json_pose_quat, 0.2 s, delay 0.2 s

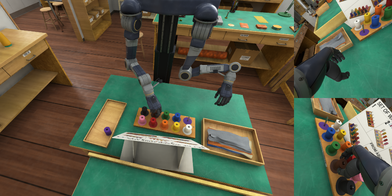R 403 23 65, 0 1 -100, 71 71 1, 31, tips 14 23 124, 24 69 125, 6 69 125, -10 43 56, -22 42 51. L 234 427 95, 0 -12 -99, -100 0 0, 47, tips 15 -16 124, 21 -78 125, 4 -78 125, -13 -78 122, -28 -80 109. Base. Camera 924 78 836, -62 -14 -77, -22 98 0
{"right": {"position": [0.403, 0.023, 0.065], "rotation": [0.000, -0.384, -0.924, -0.003], "gripper": 0.031, "thumb": [0.014, 0.023, 0.124], "index": [0.024, 0.069, 0.125], "middle": [0.006, 0.069, 0.125], "ring": [-0.010, 0.043, 0.056], "little": [-0.022, 0.042, 0.051]}, "left": {"position": [0.234, 0.427, 0.095], "rotation": [0.042, 0.707, -0.704, 0.043], "gripper": 0.047, "thumb": [0.015, -0.016, 0.124], "index": [0.021, -0.078, 0.125], "middle": [0.004, -0.078, 0.125], "ring": [-0.013, -0.078, 0.122], "little": [-0.028, -0.080, 0.109]}, "base": [0.000, 0.000, 0.000]}

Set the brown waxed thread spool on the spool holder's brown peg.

{"right": {"gripper": 0.038, "thumb": [0.015, 0.019, 0.124], "index": [0.024, 0.073, 0.125], "middle": [0.006, 0.073, 0.125], "ring": [-0.011, 0.042, 0.056]}, "left": {"gripper": 0.046, "little": [-0.027, -0.080, 0.109]}}
